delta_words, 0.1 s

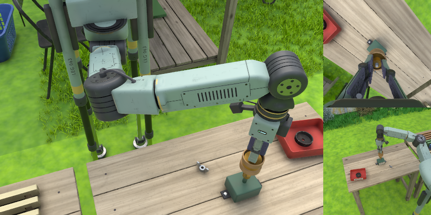R 231 619 439, 0 100 0, -48 0 -87, 20. Base. Camera 808, 0 72 69, 100 0 0

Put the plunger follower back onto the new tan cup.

R down 1 tipaway 0 open 10 B500500500
